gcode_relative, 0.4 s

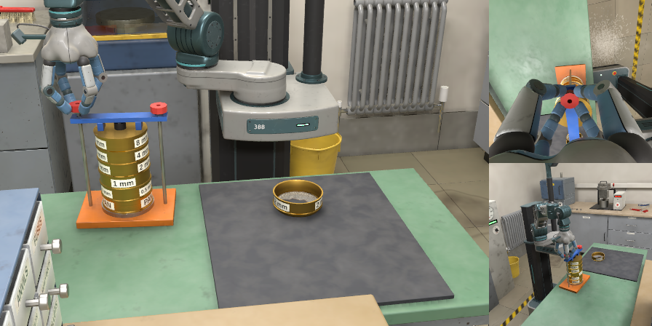R 404 -414 253, 0 0 -100, -60 80 0, 27, tips 0 -23 157, 21 0 157, 0 23 157, -24 0 157. Base. Camera 1612 -211 707, -89 10 -45, 11 99 0

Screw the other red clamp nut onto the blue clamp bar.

G91 G1 X0.1 Y0.1 Z-3.9 A0.0 B0.0 C0.0 S12.2
